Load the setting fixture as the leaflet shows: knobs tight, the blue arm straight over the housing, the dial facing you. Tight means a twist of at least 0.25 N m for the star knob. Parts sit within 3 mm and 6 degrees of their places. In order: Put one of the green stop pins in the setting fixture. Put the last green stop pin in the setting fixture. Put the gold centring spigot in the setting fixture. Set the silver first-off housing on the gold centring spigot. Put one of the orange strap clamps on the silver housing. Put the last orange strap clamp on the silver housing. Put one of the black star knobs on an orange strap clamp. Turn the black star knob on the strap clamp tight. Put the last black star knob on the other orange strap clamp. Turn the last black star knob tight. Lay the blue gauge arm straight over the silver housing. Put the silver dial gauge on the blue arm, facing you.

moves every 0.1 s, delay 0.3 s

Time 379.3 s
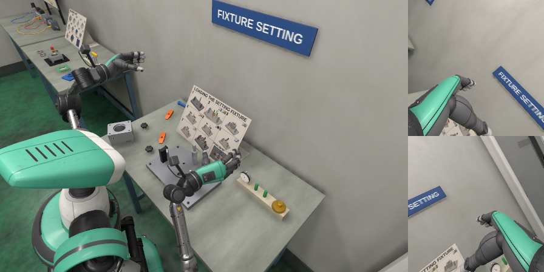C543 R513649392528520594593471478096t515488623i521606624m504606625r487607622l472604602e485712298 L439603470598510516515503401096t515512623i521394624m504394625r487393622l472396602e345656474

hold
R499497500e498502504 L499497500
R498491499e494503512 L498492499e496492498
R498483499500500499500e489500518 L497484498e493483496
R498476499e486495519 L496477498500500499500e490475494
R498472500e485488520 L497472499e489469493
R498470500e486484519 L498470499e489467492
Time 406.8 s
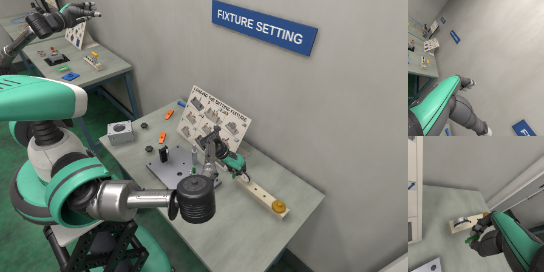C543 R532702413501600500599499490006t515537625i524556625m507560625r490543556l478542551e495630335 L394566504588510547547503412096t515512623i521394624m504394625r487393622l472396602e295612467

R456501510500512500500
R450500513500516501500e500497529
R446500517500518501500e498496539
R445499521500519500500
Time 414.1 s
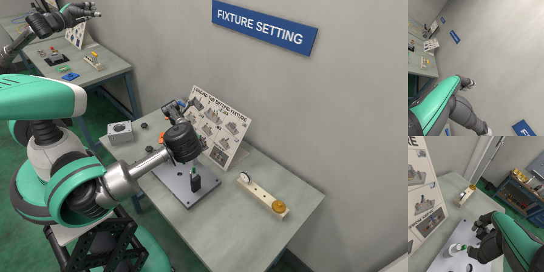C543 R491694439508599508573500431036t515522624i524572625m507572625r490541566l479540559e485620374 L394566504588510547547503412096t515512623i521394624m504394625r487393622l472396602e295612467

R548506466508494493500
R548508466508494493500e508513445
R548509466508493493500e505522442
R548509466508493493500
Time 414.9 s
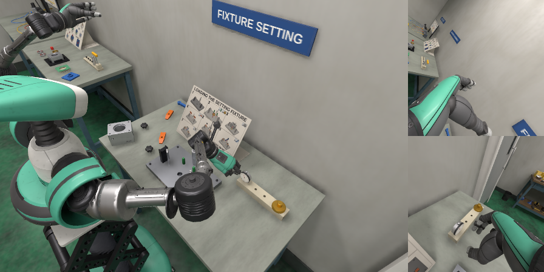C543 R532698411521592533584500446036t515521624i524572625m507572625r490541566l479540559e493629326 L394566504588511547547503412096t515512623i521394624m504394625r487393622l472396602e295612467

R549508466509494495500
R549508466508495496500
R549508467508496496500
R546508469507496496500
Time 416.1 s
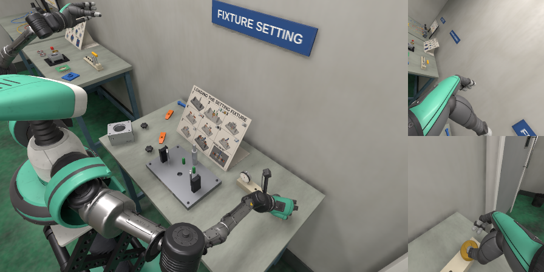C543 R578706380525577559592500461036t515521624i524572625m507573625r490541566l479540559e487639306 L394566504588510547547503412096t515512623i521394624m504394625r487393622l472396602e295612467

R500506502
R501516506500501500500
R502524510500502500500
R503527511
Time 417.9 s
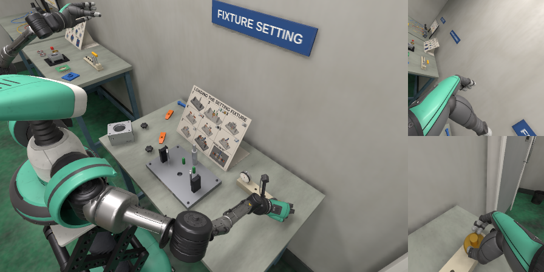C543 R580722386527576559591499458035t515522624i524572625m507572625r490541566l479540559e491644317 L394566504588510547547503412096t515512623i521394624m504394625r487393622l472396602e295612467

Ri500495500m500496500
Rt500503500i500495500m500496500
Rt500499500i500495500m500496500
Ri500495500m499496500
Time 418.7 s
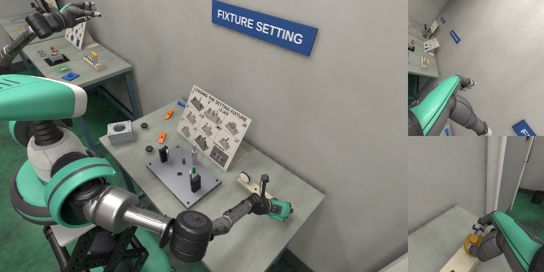C543 R580722386527576559591499458020t515527624i524559626m506564625r490541566l479540559e491644317 L394566504588510547547503412096t515512623i521394624m504394625r487393622l472396602e295612467

Rt500501500i500498499m500501500
Rt500508499i500495499m499497499r500500499l500500499
Rt501515496i499492497m499494497r500500497l500500497
Rt502518495i498490497m499491497
Rr500500497l501501497
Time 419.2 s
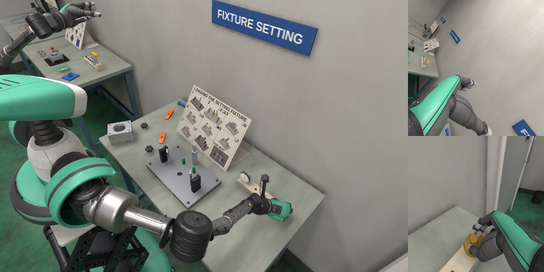C543 R580722386527576559591499458019t515527624i524560626m507562625r490541566l479540559e491644317 L394566504588510547547503412096t515512623i521394624m504394625r487393622l472396602e295612467

Ri498490497m500491497r500500497
Rl501501498
Rt501517495r500500497l500500498
Rl500500498
R499500500r499501497l500500498
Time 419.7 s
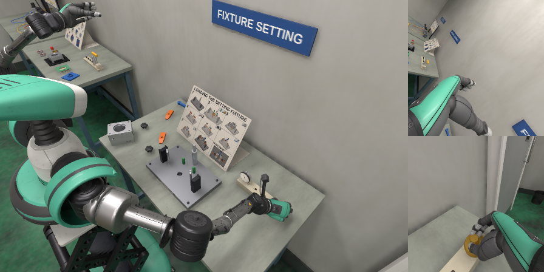C543 R580722386527576559591499459015t515530624i524558626m506561625r490541561l479540555e491644317 L394566504588510547547503412096t515512623i521394624m504394625r487393622l472396602e295612467

R499491500
R497481500r500501498l500501498
R490470504500499500500
R478467509
R464469515500497500500t504517495r499501499
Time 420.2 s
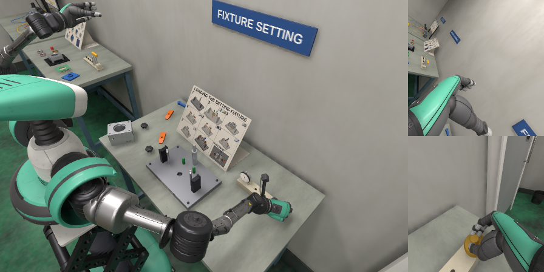C543 R580719386527577558591500459015t514530624i523558625m507561625r490542557l479541552e491643316 L394566504588511547547503412096t515512623i521394624m504394625r487393622l472396602e295612467

R455475518499496501500
R451480520499495501500
R451484521499495501500
R451485521500495501500
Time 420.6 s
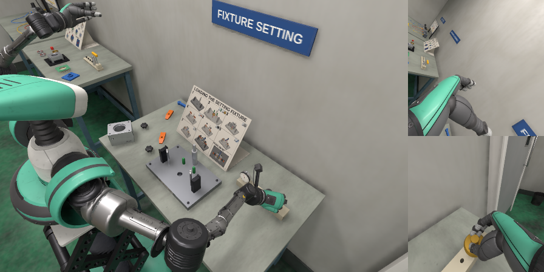C543 R570709390526577559592499461014t514530624i523557625m507561625r490542556l478542551e489640310 L394566504588510547547503412096t515512623i521394624m504394625r487393622l472396602e295612467

R450484521500494501500
R449484521499494500500
R449484521499494500500
R450484521499494501500
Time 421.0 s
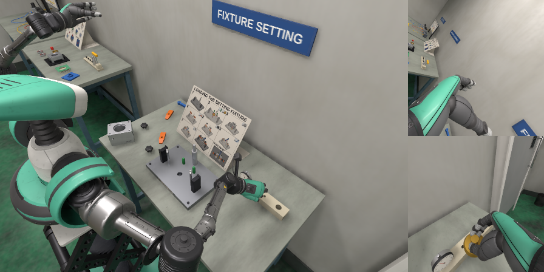C543 R548702399520578559595500467014t514530624i523557625m507561625r490542556l478542551e485640303 L394566504588511547547503412096t515512623i521394624m504394625r487393622l472396602e295612467

R451484521499494501500e503494504
R450484521499493501500
R449484522499493501500t504517495m499491496
R449485521499494501500
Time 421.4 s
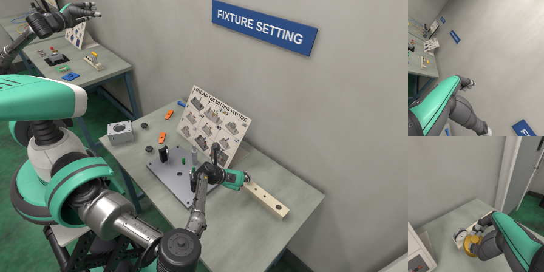C543 R528696407516579559597500475014t514530624i523557625m507561625r490542556l478542551e485639303 L394566504588511547547503412096t515512623i521394624m504394625r487393622l472396602e295612467

R449486521499494500500
R450489521499494500500e511492525
R449492521499494501500
R449497521498494501500
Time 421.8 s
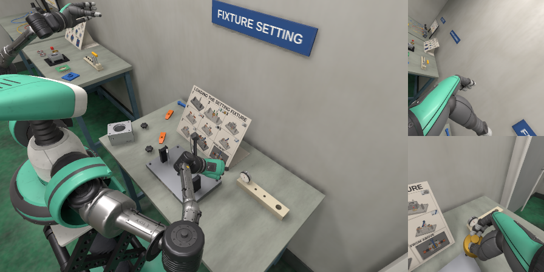C543 R510691415511580559598500482014t515530624i523557625m506561625r490542556l478542551e487637307 L394566504588511547547503412096t515512623i521394624m504394625r487393622l472396602e295612467

R449502521498495500500
R451511521499495500500e511500547
R455520519500496500500e508504549
R462531515499496500500e505513544
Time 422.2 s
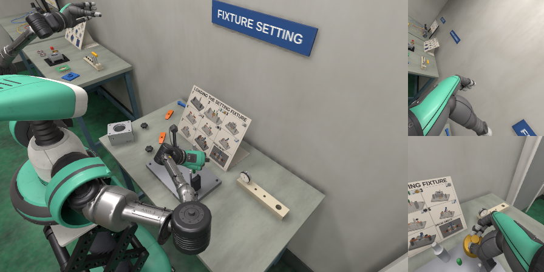C543 R490690423506581558599500490014t515530624i523557625m506561625r490542556l478542551e492635318 L394566504588511547547503412096t515512623i521394624m504394625r487393622l472396602e295612467

R469540512499497501500e501531535
R479544508500498501500e498543519
R487543503t500514495i499495498m500491497e494545509
R494539500500499500500i500495499e494536502
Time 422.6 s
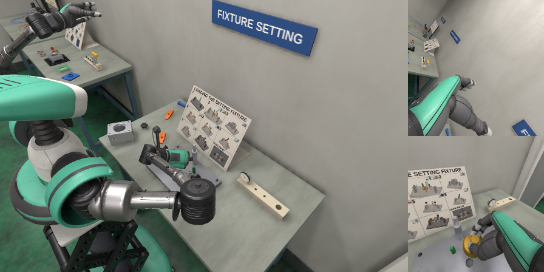C543 R473699430503582558600500495012t516531624i523555625m506561625r490542556l478542551e495637337 L394566505588511547547503412096t515512623i521394624m504394625r487393622l472396602e295612467

R498529500t498492503i501503502m500505504r501498510l501497509e495523501
R499516500t498495504i501500502m500502504
Rt499497503i501498501m500500503r500499508
R500500499t500503501i500497500m500496501
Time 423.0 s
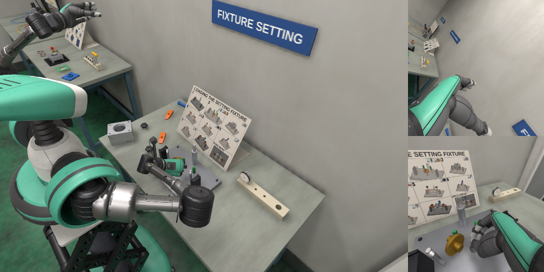C543 R468715432502582558600501496000t517542621i523552624m506552622r490542556l478541551e494653343 L394566504588511547547503412096t515512623i521394624m504394625r487393622l472396602e295612467

Rt500506500m500496500
Rt500505499i499497499m500498499
Rt501512496i499494498m500494497r500500497l500500498
Rt501513495i498493498m500494497l501500497
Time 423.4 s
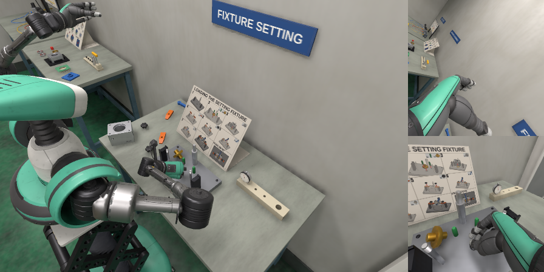C543 R468718432501582558600501497000t515540625i524551626m506551626r490540566l479539560e493656343 L394566504588510547547503412096t515512623i521394624m504394625r487393622l472396602e295612467

Rt500503499i499498499m500498499r500500497
Rr500500497l501500497
Rt500502499i501502500m500500499l500500498
Rt501497500i501508501m500507501r500501500l500501500
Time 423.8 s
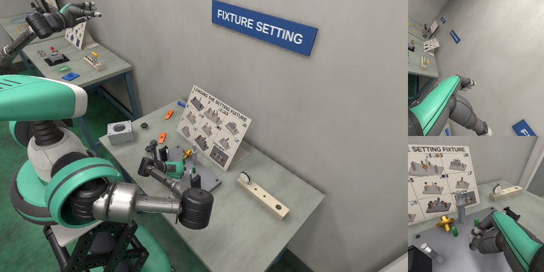C543 R468718432501582558600501497000t515542624i524550626m506550625r490540564l479539558e493656343 L394566504588510547547503412096t515512623i521394624m504394625r487393622l472396602e295612467

Rt501487500i503518501m500515501r500500502l500500502
Rt500482500i501518500m500517500r500501503
Rt500485500i500517499m500515500r500500502l500500502
Rm500509500r500500502l500500502
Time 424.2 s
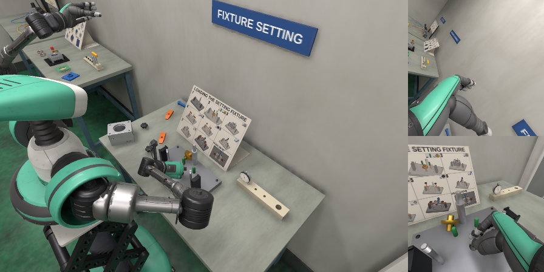C543 R468718432501582558600501497000t515539624i523551626m506554625r490541562l479539556e493656343 L394566504588510547547503412096t515512623i521394624m504394625r487393622l472396602e295612467

hold
Rr500500501
hold
hold
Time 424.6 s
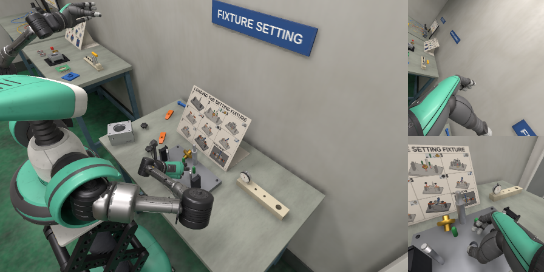C543 R468718432501582558600501497034t515522624i524571626m506572625r490541565l479539559e493656343 L394566504588510547547503412096t515512623i521394624m504394625r487393622l472396602e295612467

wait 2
R500494500
R499488500
R500481500
R500477500
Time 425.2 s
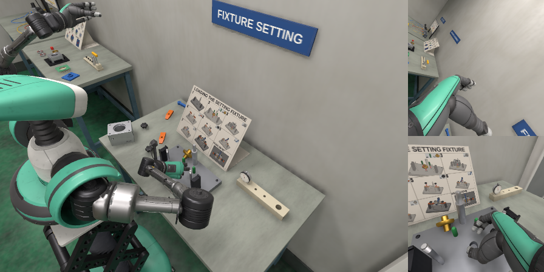C543 R468718432501582558600501497036t515521624i524572626m506572625r490541566l479539559e493656343 L394566504588510547547503412096t515512623i521394624m504394625r487393622l472396602e295612467

R500474500
R499476500e502488499
R500481500e502489500
R500486500
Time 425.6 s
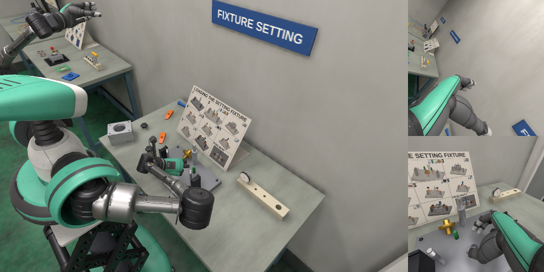C543 R468710432502582558600501497036t515521624i524572626m506572625r490541566l479539559e494653341 L394566504588510547547503412096t515512623i521394624m504394625r487393622l472396602e295612467

R500493500
hold
hold
hold
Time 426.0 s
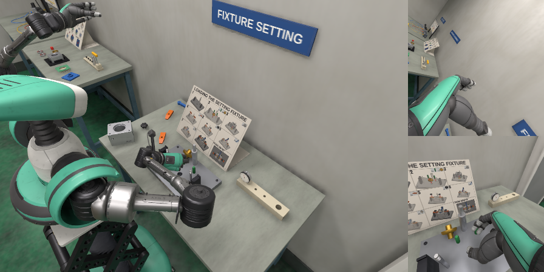C543 R468703432501582558600501497036t515521624i524572626m506572625r490541566l479539559e495649341 L394566504588510547547503412096t515512623i521394624m504394625r487393622l472396602e295612467

Rt500499500i500502500m500499500
Rt500492501i498511501m499490494
Rt500480501i496522501m499475477
Rt500475500i494525499m499476462
Rt500477498i494520497m503486463
Rt500485497i495512497m501497476
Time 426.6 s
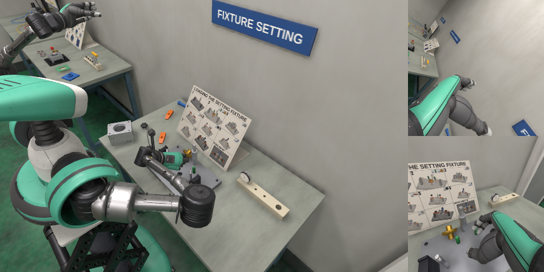C543 R468703432501582558600501497041t515516625i523579627m505565621r490541566l479539559e495649341 L394566504588510547547503412096t515512623i521394624m504394625r487393622l472396602e295612467

Rm500499489
Rm500499494
Rm500499497
hold
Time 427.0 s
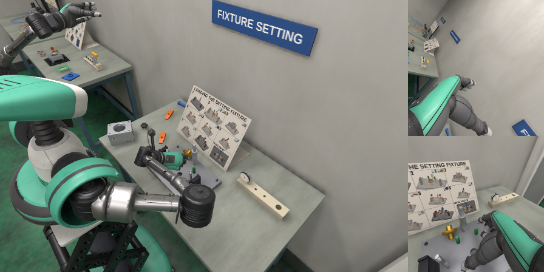C543 R468703432501582558600501497070t515490624i516605624m506545578r490541566l479539559e495649341 L394566504588510547547503412096t515512623i521394624m504394625r487393622l472396602e295612467

hold
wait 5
R501493502499497500500t500510501i500496501
R502487505497493500500t500516502i500490502
R502485508495488500500t500516501i500488501
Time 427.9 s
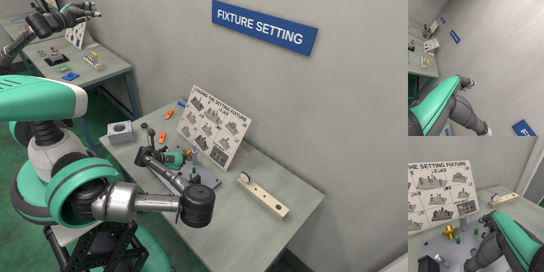C543 R468703432501582558600501497071t515488623i515605624m506544574r490541566l479539559e495649341 L394566504588510547547503412096t515512623i521394624m504394625r487393622l472396602e295612467

R502488509494485499500t500513500i500493499
R503491510493483498500t500512500i500496498
R503493510493482498500t500512500i500494499e501486492
R502494510493481498500t500511500i500489500e500486495
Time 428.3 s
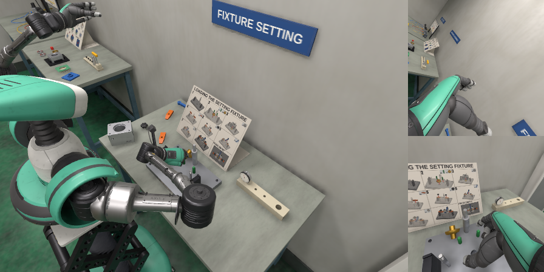C543 R468699434495584553600500508048t515504624i515591627m506544574r490541566l479539559e495646340 L394566504588510547547503412096t515512623i521394624m504394625r487393622l472396602e295612467

R502495509493482497500t500509500i500488500
R502496508493482496500t500507500i500488500
R502496508493482496500t500501500i500493500
R501497508494482496500t500502500i500495500
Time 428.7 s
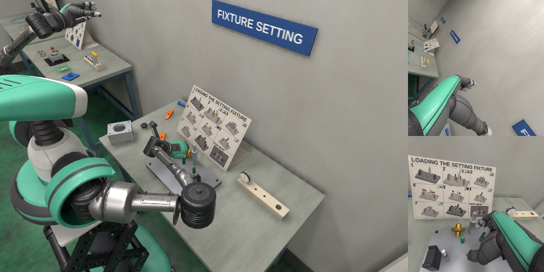C543 R469696438486590542594499533029t515519624i515582625m506544574r490541566l479539559e495641337 L394566504588510547547503412096t515512623i521394624m504394625r487393622l472396602e295612467

R501498508494482495500t500500499i500498500
R501498508495482495500t501507499i501492499m500500499r500500499l500500499
R501498508495482494500t500501500i500498500m500500501r500500501l500501500e500490504
R501499507495482494500t500507499i500493498m500500499r500500499l500500499
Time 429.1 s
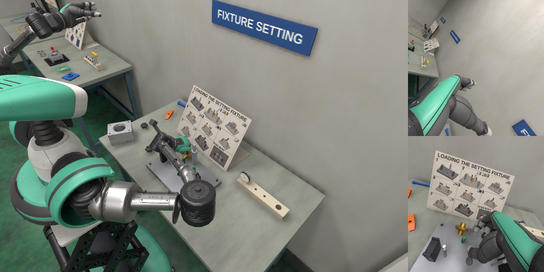C543 R469695440482594529583498555020t515523624i515572625m506544574r490541566l479539559e495638337 L394566504588510547547503412096t515512623i521394624m504394625r487393622l472396602e295612467

R500500507495482494500t500498500i499502500m500500501r500500501l500500501
R500501507496482494500t500497501
R500501507496482493500
R501501507497482493500
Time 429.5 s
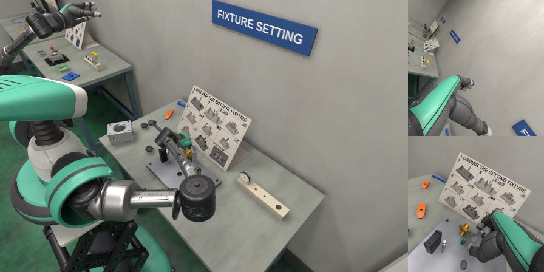C543 R470695443484597518567497574012t515528624i516566624m506543574r490541565l479539559e495635338 L394566504588510547547503412096t515512623i521394624m504394625r487393622l472396602e295612467

R500502507497482492500
R500503506498482492500e499493507
R500503506498482492500e499493507
R500504506499482493500
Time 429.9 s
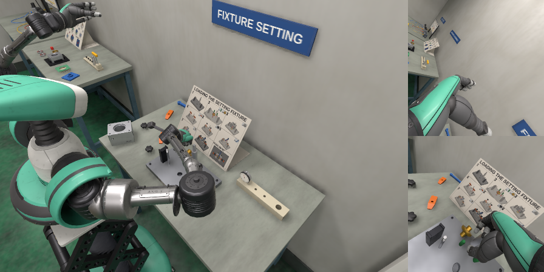C543 R470696446492599508543496590018t515524625i515570625m506543575r490541566l478539560e495633341 L394566504588510547547503412096t515512623i521394624m504394625r487393622l472396602e295612467

R499505506499482493500
R500506505500482492500
R500506505500482492500
R500507505501482492500
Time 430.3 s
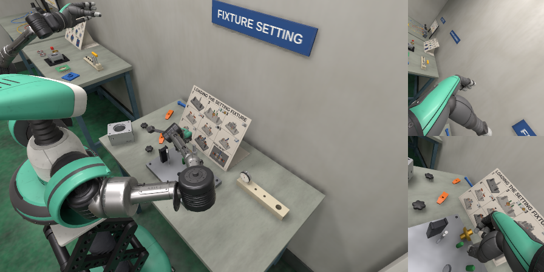C543 R470698448499600505521495598018t515523625i515570625m506543575r490541566l478539560e495631343 L394566504588510547547503412096t515512623i521394624m504394625r487393622l472396602e295611467

R500507505501482492500
R500508504502482492500
R500508504502482492500e500498503
R500507503503482493500e499496504
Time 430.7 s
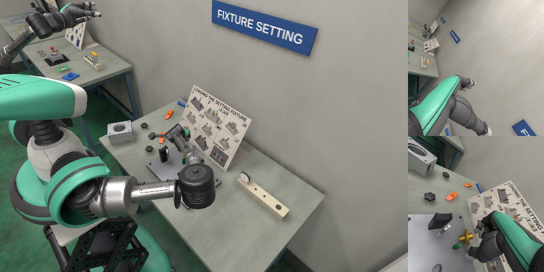C543 R471700450509599507495494600018t515523625i515570625m506543575r490541566l478539560e495631345 L394566504588510547547503412096t515512623i521394624m504394625r487393622l472396602e295612467

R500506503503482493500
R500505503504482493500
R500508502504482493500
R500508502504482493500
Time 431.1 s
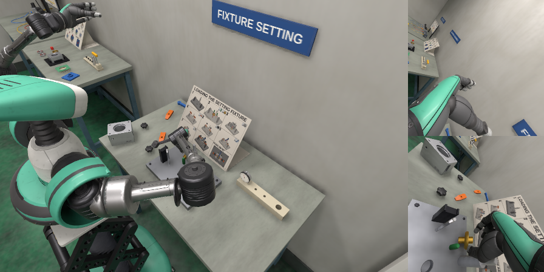C543 R471703452518597514467493594018t515523625i515570625m506543575r490541566l478539560e495630347 L394566504588510547547503412096t515512623i521394624m504394625r487393622l472396602e295611467

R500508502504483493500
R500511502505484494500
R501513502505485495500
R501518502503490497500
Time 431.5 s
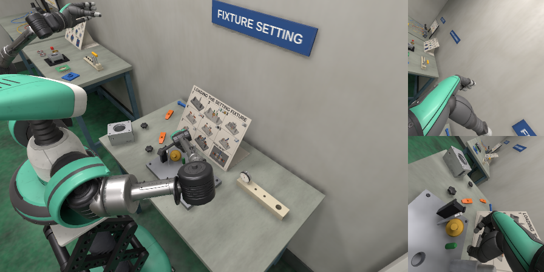C543 R471706453523595523447492584018t515524625i515570625m506543575r490541566l478539560e495631348 L394566504588510547547503412096t515512623i521394624m504394625r487393622l472396602e295612467

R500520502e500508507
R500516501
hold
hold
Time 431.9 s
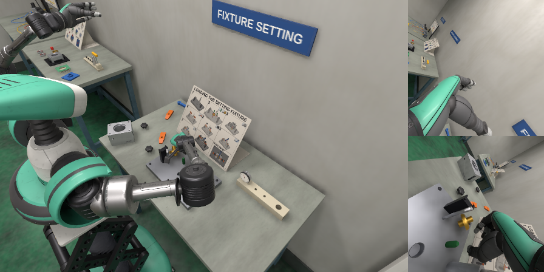C543 R471712454523592531433492573018t515524625i515570625m506543575r490541566l478539560e495634348 L394566504588510547547503412096t515512623i521394624m504394625r487393622l472396602e295612467

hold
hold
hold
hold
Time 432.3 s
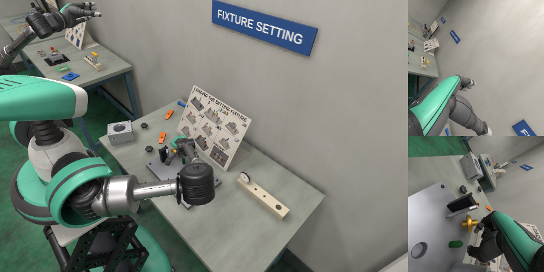C543 R471715455523592532433492573018t515524625i515570625m506543575r490541566l478539560e495635350 L394566504588510547547503412096t515512623i521394624m504394625r487393622l472396602e295612467

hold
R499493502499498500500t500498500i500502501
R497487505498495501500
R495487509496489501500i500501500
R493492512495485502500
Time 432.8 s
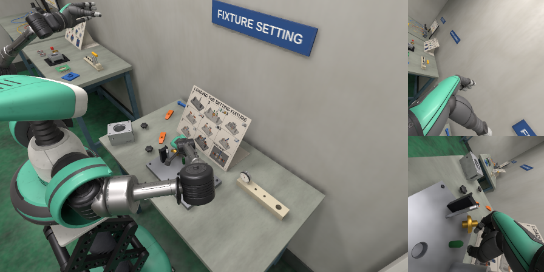C543 R471715455523592531433492573018t515524625i515570625m506543575r490541566l478539560e495635350 L394566504588511547547503412096t515512623i521394624m504394625r487393622l472396602e295612467

R492496513495483502500
R492497513495482502500
R493499512494482501500e493510526
R493499512494482501500e491506530
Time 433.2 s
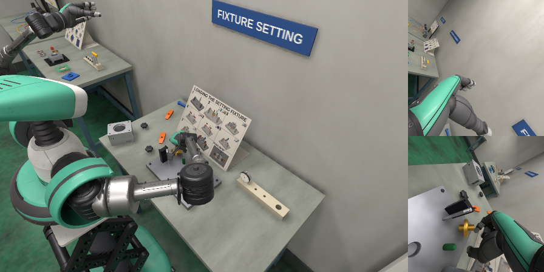C543 R470711458518594530424494564021t515522625i515571625m506543575r490541566l478539560e495638353 L394566504588510547547503412096t515512623i521394624m504394625r487393622l472396602e295612467

R492500513494483500500
R491502513494483500500
R492503513495485499500
R492504512496487499500
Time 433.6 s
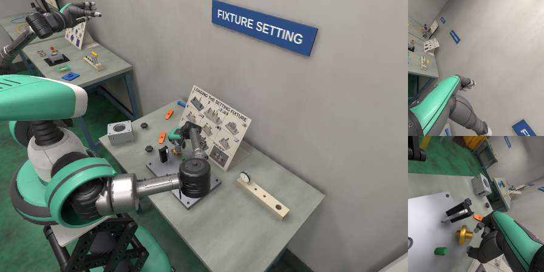C543 R466710462509596526410497544021t515522625i515571625m506543575r490541566l478539560e492643362 L394566504588510547547503412096t515512623i521394624m504394625r487393622l472396602e295611467

R495503508498492500500
R498501503499497500500
hold
hold
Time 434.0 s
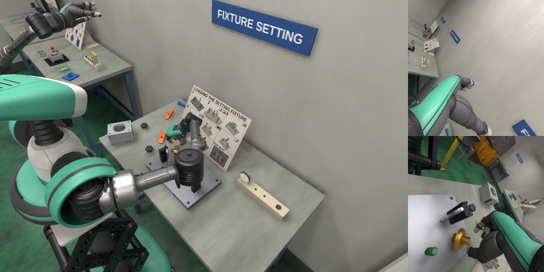C543 R463712467505598520403500524021t515522625i515571625m506543575r490541566l478539560e487646374 L394566504588511547547503412096t515512623i521394624m504394625r487393622l472396602e295612467

R500499500
hold
hold
hold
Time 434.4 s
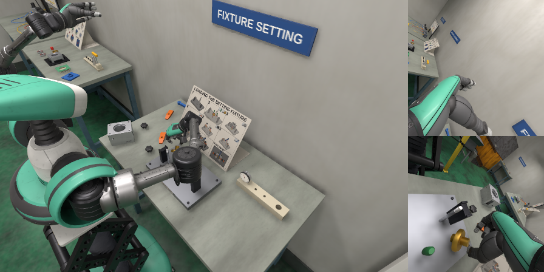C543 R463712468504598519402500521021t515522625i515571625m506543575r490541566l478539560e486646376 L394566504588510547547503412096t515512623i521394624m504394625r487393622l472396602e295612467

R500499500
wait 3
R500505500499499500500
R501510499498499500500
R501515499498499500500
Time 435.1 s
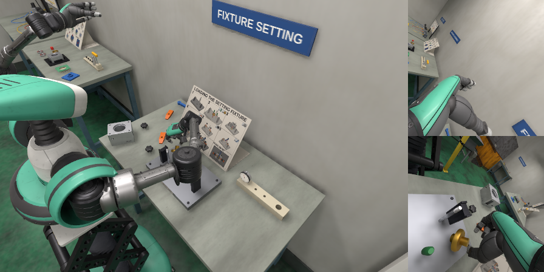C543 R462712468504598519402500521021t515522625i515571625m506543575r490541566l478539560e486646377 L394566504588510547547503412096t515512623i521394624m504394625r487393622l472396602e295612467

R502516500498499500500
R501515501
R501512502
R500509502
